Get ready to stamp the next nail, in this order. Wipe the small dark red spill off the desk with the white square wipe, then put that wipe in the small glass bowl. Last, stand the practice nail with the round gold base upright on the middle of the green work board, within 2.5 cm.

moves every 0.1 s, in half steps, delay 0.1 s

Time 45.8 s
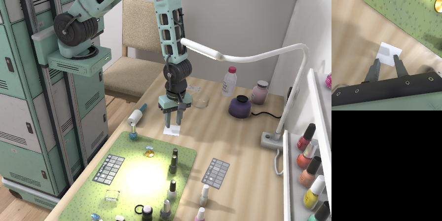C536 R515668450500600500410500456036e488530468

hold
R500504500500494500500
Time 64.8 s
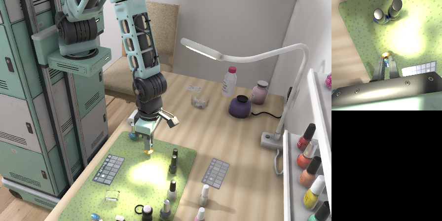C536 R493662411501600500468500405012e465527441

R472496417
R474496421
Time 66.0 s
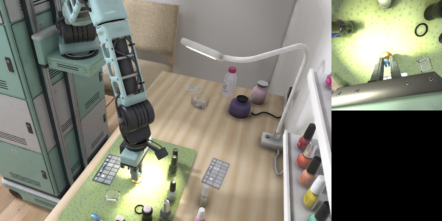C536 R486668387500600500468500405030e458538426

hold
hold
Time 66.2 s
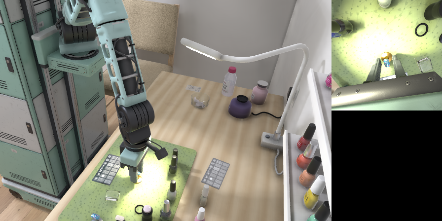C536 R485669387500600500468500405030e458538426

hold
R500496503
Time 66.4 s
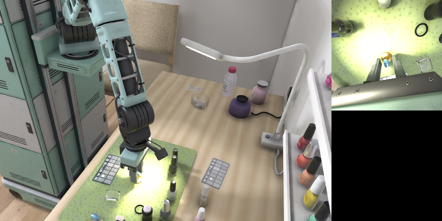C536 R485669387500600500468500405030e458538426

hold
R501496504
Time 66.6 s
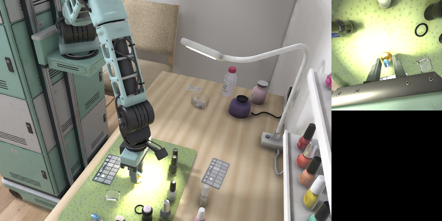C536 R486668387500600500468500405030e458538426

hold
R500496503
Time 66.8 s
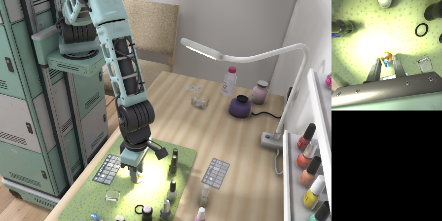C536 R486668387500600500468500405030e458538426

hold
hold
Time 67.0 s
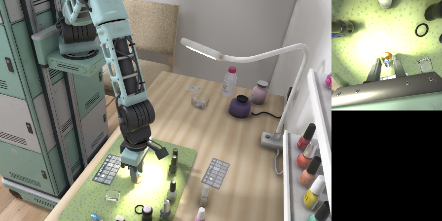C536 R486668387500600500468500405030e459538426

hold
R500476503
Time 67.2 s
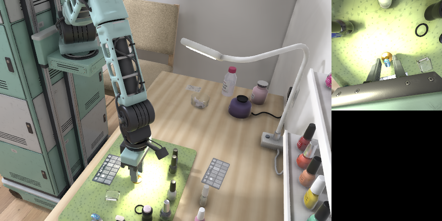C536 R486668387500600500468500405030e459538426

R497452503500500500503
R493424504
